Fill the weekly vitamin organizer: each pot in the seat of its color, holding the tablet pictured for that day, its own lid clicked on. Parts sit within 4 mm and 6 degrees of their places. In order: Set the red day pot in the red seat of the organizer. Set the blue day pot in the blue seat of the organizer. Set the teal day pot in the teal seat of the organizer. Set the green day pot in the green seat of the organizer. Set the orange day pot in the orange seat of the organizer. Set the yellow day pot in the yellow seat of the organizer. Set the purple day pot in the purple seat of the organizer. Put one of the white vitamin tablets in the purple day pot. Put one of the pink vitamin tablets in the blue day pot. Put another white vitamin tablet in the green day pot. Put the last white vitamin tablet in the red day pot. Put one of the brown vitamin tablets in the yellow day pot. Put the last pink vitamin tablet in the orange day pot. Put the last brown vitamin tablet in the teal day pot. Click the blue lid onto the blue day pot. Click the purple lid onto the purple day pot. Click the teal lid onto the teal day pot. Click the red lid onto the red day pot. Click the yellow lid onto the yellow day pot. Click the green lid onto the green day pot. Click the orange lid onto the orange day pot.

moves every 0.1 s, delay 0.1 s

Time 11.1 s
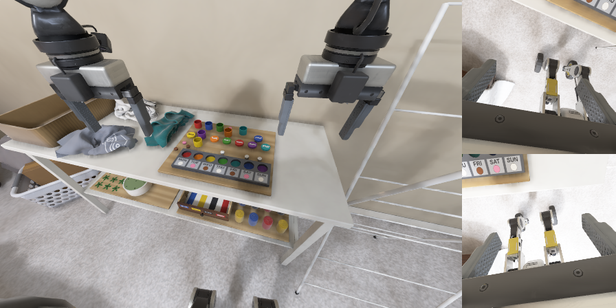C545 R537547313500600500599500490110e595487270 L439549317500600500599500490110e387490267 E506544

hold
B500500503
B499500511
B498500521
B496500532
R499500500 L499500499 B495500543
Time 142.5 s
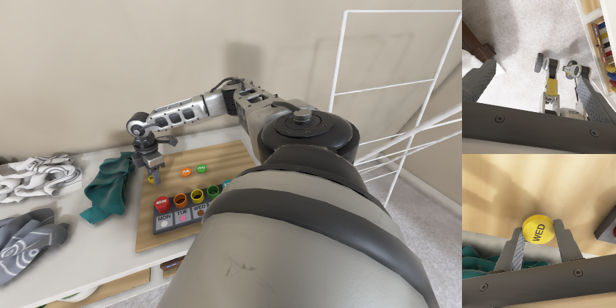C544 R429612337488599488575501434040e507542355 L397549200500600500540500592110e429491135 E434543

R543486481
R543489480499500499500
R544492480
R545494480
R545496480
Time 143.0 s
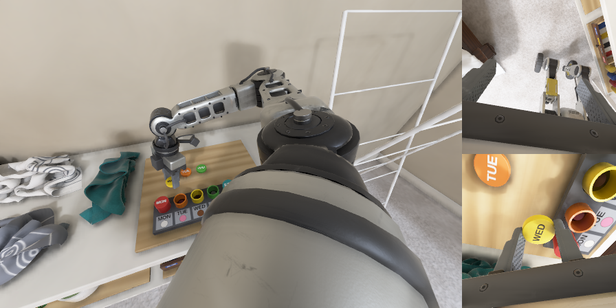C544 R452606327488598487575500433040e528537355 L397549200500600500540500592110e429491135 E434543

R540499482
R532504485
R521506490
hold
hold
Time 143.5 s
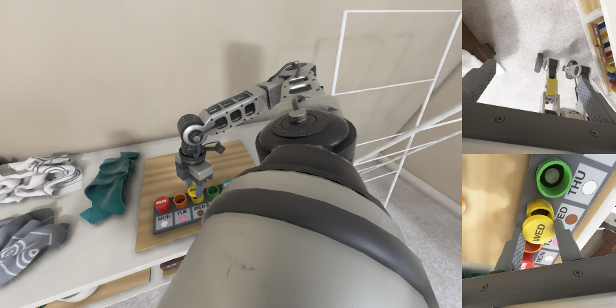C544 R469607320489599487575500433040e540534353 L397549200500600500540500592110e429491135 E434543

hold
R500500500
hold
R500503500
R500507501
R500509501
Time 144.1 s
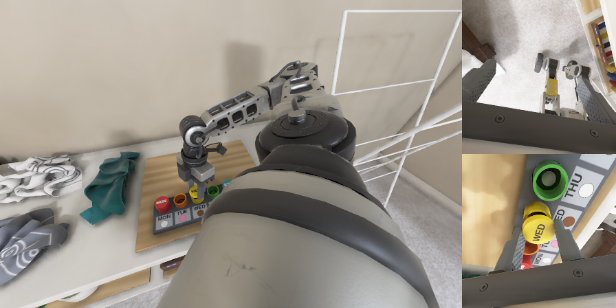C544 R469607320489598487575500434040e539535353 L397549200500600500540500592110e429491135 E434543

R500509500
R500511500
R500513500
R500513500
hold
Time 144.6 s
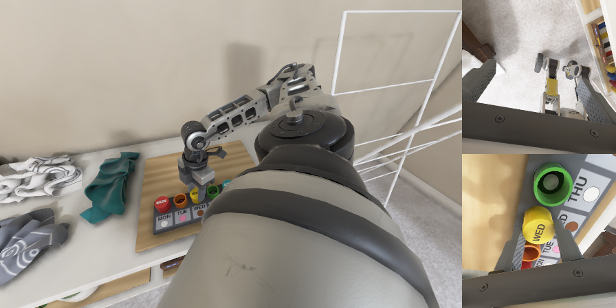C544 R468611320488598487575501434040e538535354 L397549200500600500540500592110e429491136 E434543

R501512500
hold
R501511500
R501507500
R501502500
R501501500
R501501500500500499513
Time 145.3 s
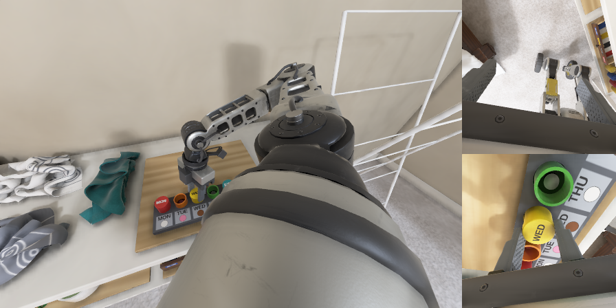C544 R468610320488598487575500434040e539535353 L397549200500600500540500592110e429491136 E434543

hold
hold
hold
hold
hold
R500498500
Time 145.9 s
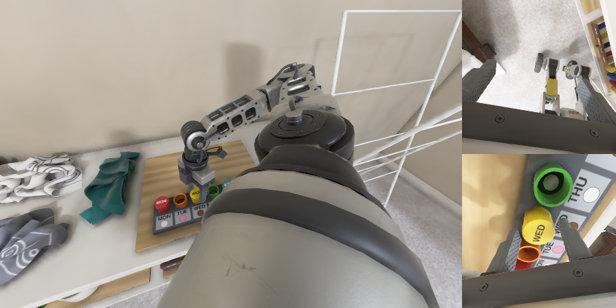C544 R469611320489599487575500434053e539535353 L397549200500600500540500592110e429491135 E434543

R500485500
R500474503500500501500
R499480518499500502500
R498494535498500502500
R497504545497500502500
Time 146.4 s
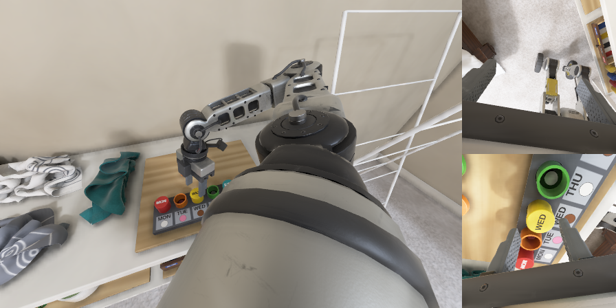C544 R468603327487598486575500434053e544532352 L397549200500600500540500592110e429491136 E434543

R497509545497500502500
R497513543498500502500
R497516541498500502500
R498515537
R498512530499500501500
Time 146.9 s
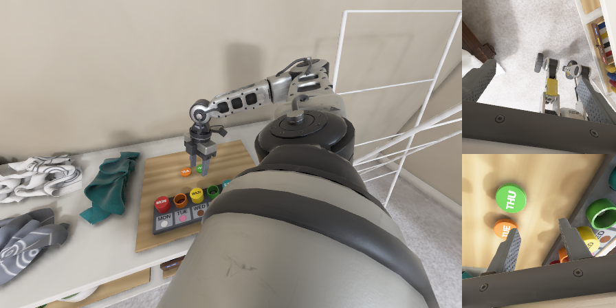C544 R467609348484597481575500434053e543533352 L397549200500600500540500592110e429491135 E434543

R499507517500500501500
hold
hold
hold
R500511500
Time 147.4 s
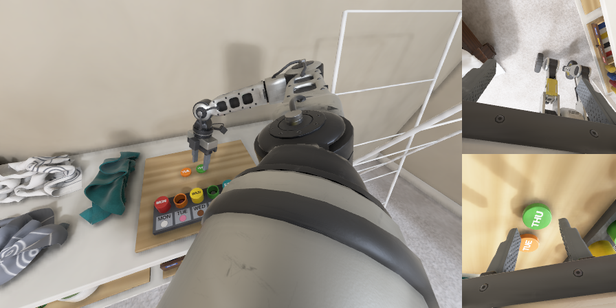C544 R466611354483597481575500434053e542533352 L397549200500600500540500592110e429491135 E434543

R500521500
R501518500
R500508500
hold
R500501500
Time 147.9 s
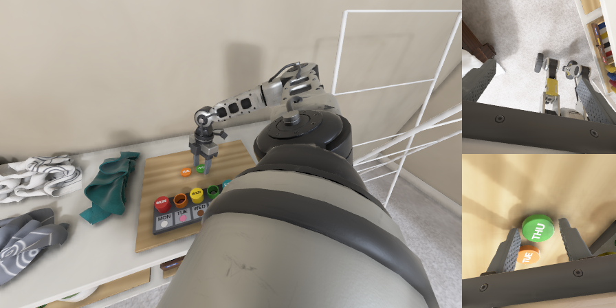C544 R466618354483597481575500434053e540535353 L397549200500600500540500592110e429491136 E434543

R500500500500501500475
R500500500
R500500500500500500500
hold
R501498499
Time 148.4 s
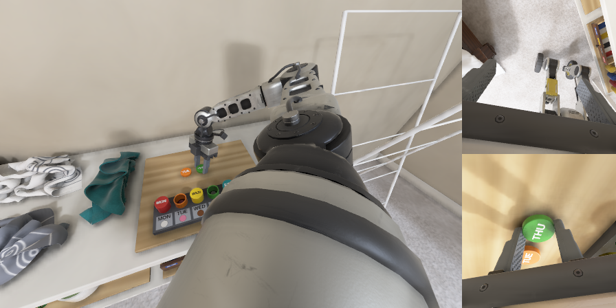C544 R466618354483597481574500433040e540535353 L397549200500600500540500592110e429491135 E434543

R504489493
R507478485
R514474471
R520476459
R523482452e528491487
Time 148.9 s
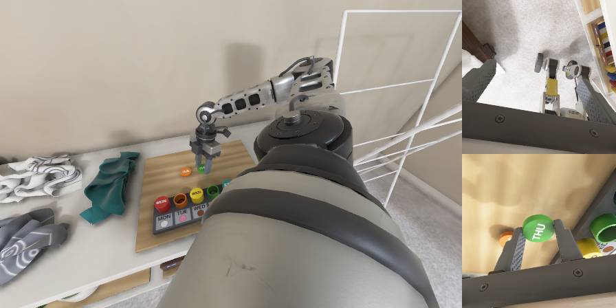C544 R472608342483597482574501433040e549530349 L397549200500600500540500592110e429491135 E434543

R523488452e524494487
R520497459
R515503469
R508505483
R502502494
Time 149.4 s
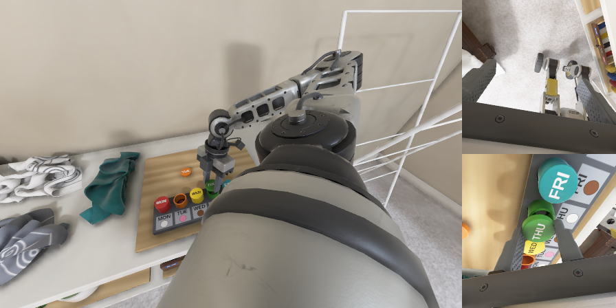C544 R481606324482597481574501433040e557527345 L397549200500600500540500592110e429491136 E434543

hold
hold
R500503500500501500500
R501507501500502500500
R501509501
R500509500
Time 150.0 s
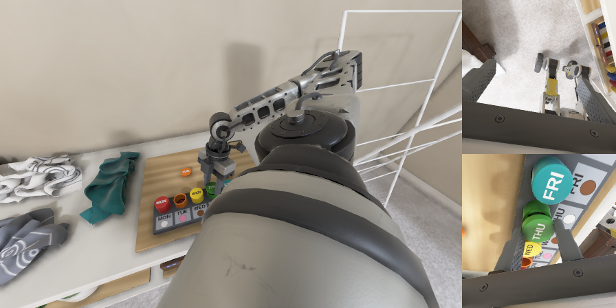C544 R482608324482597481573500432040e557527345 L397549200500600500540500592110e429491135 E434543

R499512500
R500513500
R500514501
R501513500499500499500
hold
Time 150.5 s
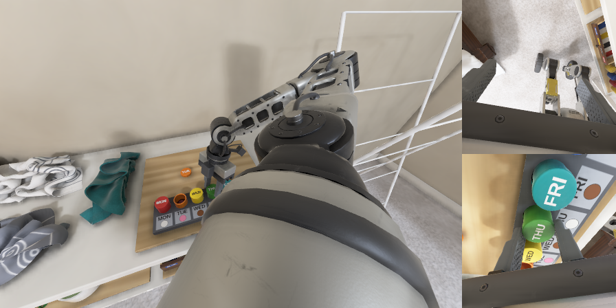C544 R481610324481597482573501432040e556528346 L397550200500600500540500592110e429491136 E434543

hold
R501507500
R501502500
R501501500
R501501500500500499513
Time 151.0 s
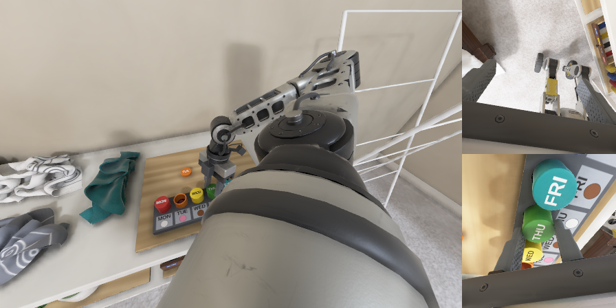C544 R481610324482596481573500432040e556527345 L397549200500600500540500592110e429491135 E434543

hold
hold
hold
R500498500
R500485500
R497474503
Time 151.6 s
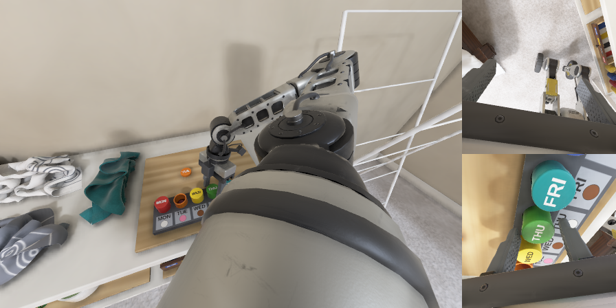C544 R482610324483597481573500432053e557527345 L397549200500600500540500592110e429491135 E434543

R484480514501500499500
R469495527502499498500
R461506534502499497500
R461510534502499498500
R462514533503499498500
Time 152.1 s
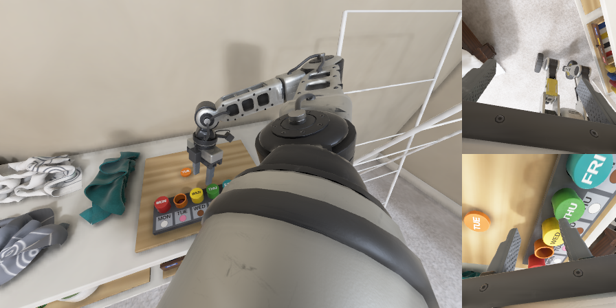C544 R469604335486598483574499433053e544532352 L397549200500600500540500592110e429491135 E434543

R464517532503500498500
R469516527503500498500e465508509
R476512521e473505505
R486505513
R497503504
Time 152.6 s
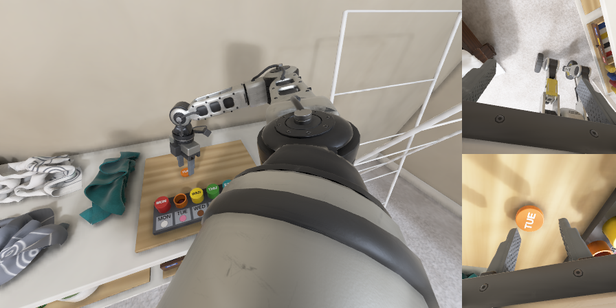C544 R452611349489598487574499433053e527537355 L397549200500600500540500592110e429491135 E434543

hold
hold
R500511500
R500521500
R500518500
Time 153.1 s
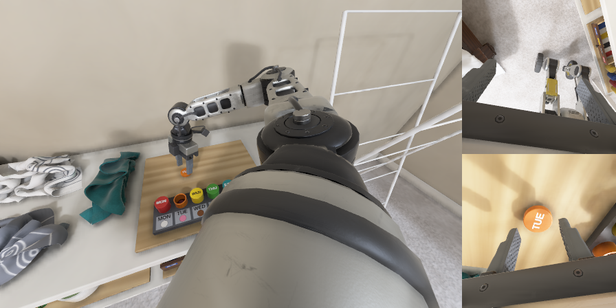C544 R452615349489598487574500433053e527538356 L397549200500600500540500592110e429491136 E434543

R500508500
R500502500
hold
R500500500500499500475
R500500500
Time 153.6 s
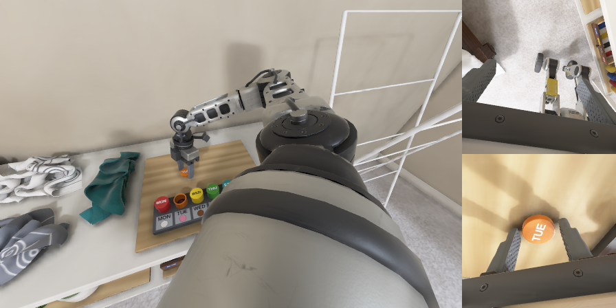C544 R452618349488598487574500433050e526539355 L397549200500600500540500592110e429491135 E434543

hold
hold
R500498499
R501489492
R502479483
R504474468
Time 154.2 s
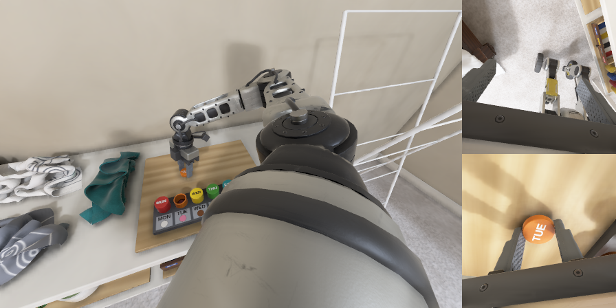C544 R452615347488598487575500434040e528538355 L397549200500600500540500592110e429491135 E434543

R505476455
R506482447
R506488446
R504496454
R504503466
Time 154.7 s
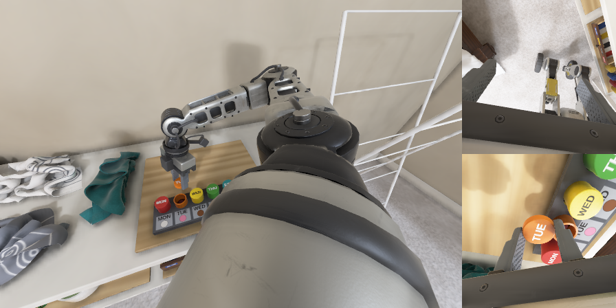C544 R455605323488599487575500434040e527538356 L397549200500600500540500592110e429491136 E434543

R502505481
R501503493
hold
hold
R500503501
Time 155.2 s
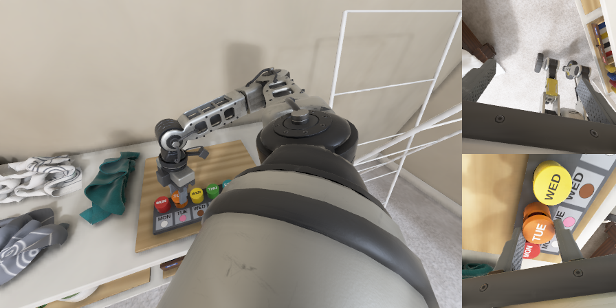C544 R456607316488598487575500434040e525539356 L397549200500600500540500592110e429491135 E434543

R500506501
R500508501
R499509501
R500512500
R500513500
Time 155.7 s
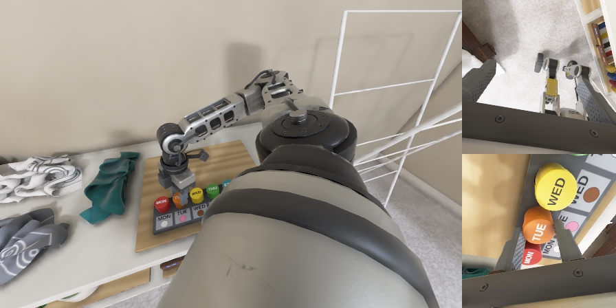C544 R456610316488598487575500434040e524540356 L397549200500600500540500592110e429491136 E434543

R501514500
hold
hold
hold
R501506500
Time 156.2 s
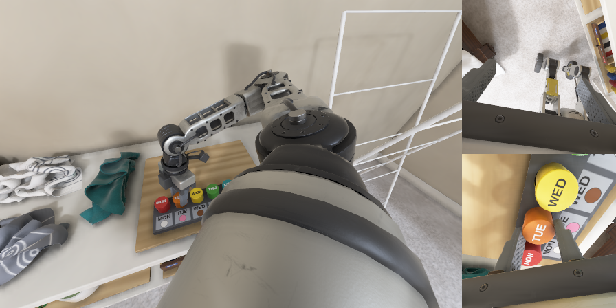C544 R455611316487598487575501434040e524540356 L397550200500600500540500592110e429491136 E434543

R501501500
R501500500
R501500500500500499513
hold
hold
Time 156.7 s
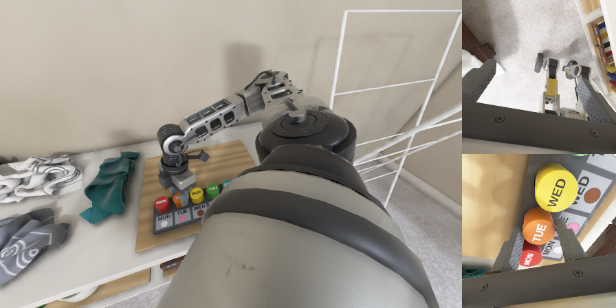C544 R456611316489598487575500434053e524540356 L397549200500600500540500592110e429491136 E434543

hold
R500498500
R501489501
R502477504
R506467510
R510463516
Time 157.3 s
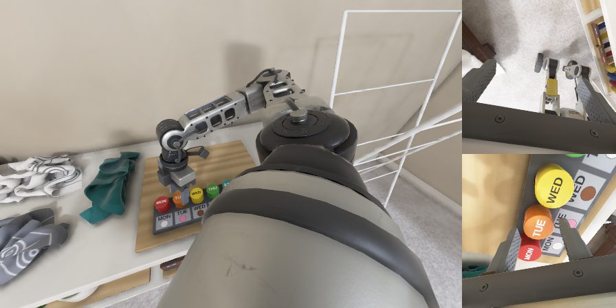C544 R457602318489598487575500434053e528537355 L397549200500600500540500592110e429491135 E434543

R514464522
R516467526
R515474525
R512482520
R507491511
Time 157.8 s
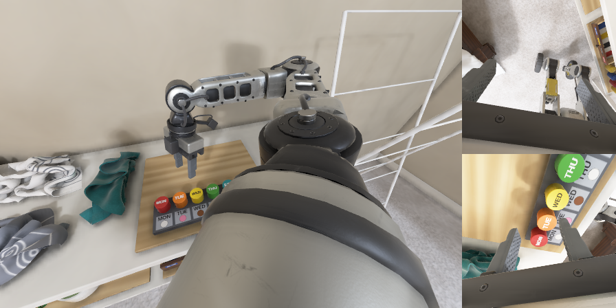C544 R464587329488598487575500434053e541532352 L397549200500600500540500592110e429491135 E434543

R503497504
hold
hold
hold
hold
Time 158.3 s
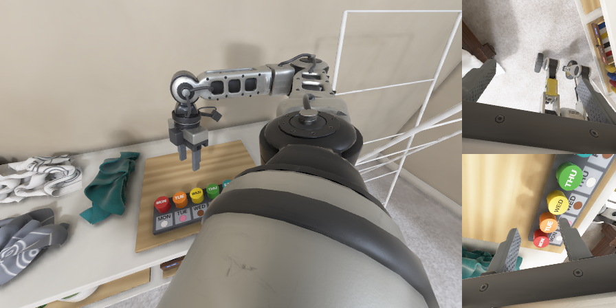C544 R465585331489598487575500434053e542531352 L397549200500600500540500592110e429491135 E434543

hold
hold
hold
hold
hold
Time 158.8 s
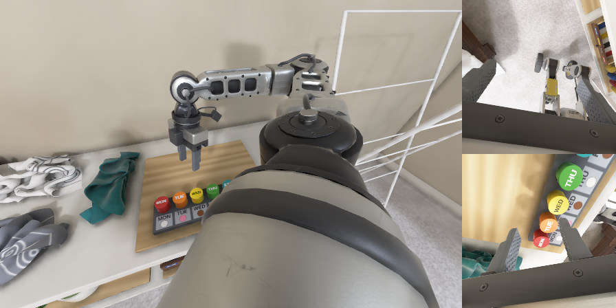C544 R465586331489598487575500434053e542531352 L397549200500600500540500592110e429491135 E434543

done
